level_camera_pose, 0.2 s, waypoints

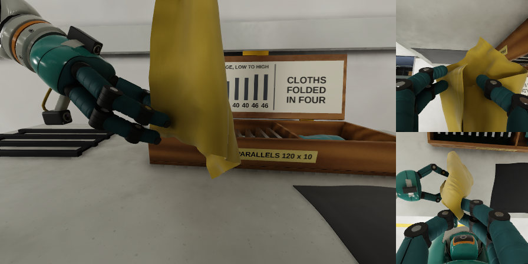R 0 -169 203, 3 100 -1, 100 -3 0, 0, tips 0 -9 146, 12 2 148, -12 0 147. L -49 43 206, 85 53 -6, 8 -1 100, 39, tips 0 29 145, 12 -28 147, -12 -27 147. Base. Head 5 16. Camera 176, 0 28 96, 100 0 0
R500458301503600499600497500000t500500500i500500500m500500500 L488511301585553494508499600039t500500500i500500500m500500500 B500500500 E500500

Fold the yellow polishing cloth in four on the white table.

R500458301503600499600497500001t500509495i500491496m500493497 L488510301585553494508499600029t500496500i500505500m500504500
